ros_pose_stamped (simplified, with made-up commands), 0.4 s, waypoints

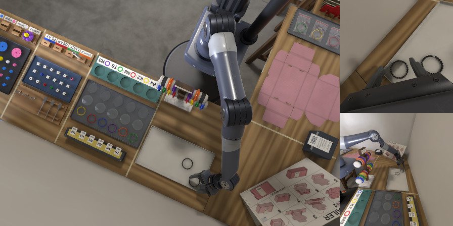R 729 226 53, 50 -40 -77, -61 -79 1, 72. Base. Camera 512 -11 1108, -6 -4 -100, -41 91 -1
pose: {position: {x: 0.7289, y: 0.2263, z: 0.0534}, orientation: {x: 0.891, y: -0.301, z: 0.320, w: 0.114}}
gripper: {position: 0.0722}
base: {forward: 0.0000, left: 0.0000, turn_left: 0.000}

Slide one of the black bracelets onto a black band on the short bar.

pose: {position: {x: 0.7288, y: 0.2265, z: 0.0169}, orientation: {x: 0.891, y: -0.301, z: 0.320, w: 0.114}}
